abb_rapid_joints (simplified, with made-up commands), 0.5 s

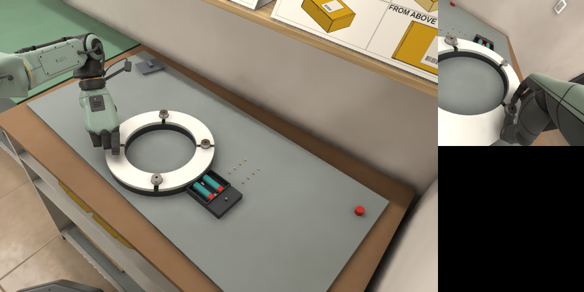R joints -25 20 54 -21 -104 144, 479 92 807, 0 0 -100, -48 -88 0, 18, tips 22 30 130, 24 79 131, 8 53 76, -14 51 68. Torso joints 825. Base. Camera 168 -549 1510, 53 45 -72, 68 -73 5
MoveAbsJ [-25.3,19.6,54.0,-21.2,-104.0,144.3], v10, fine, tool0;
g_MoveTo 17.6;
Set_thumb [21.9,29.6,129.7];
Set_index [23.5,79.1,130.9];
Set_middle [8.3,53.4,76.4];
Set_ring [-13.6,51.5,67.6];
Set_torso [824.7];
Set_base [0.0,0.0,0.0];

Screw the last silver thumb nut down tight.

MoveAbsJ [-30.0,6.9,71.7,-34.9,-92.1,112.1], v150, fine, tool0;
g_MoveTo 16.2;
Set_thumb [21.9,30.9,128.4];
Set_index [22.8,80.6,130.9];
Set_middle [8.3,52.5,88.9];
Set_ring [-13.6,47.9,79.1];
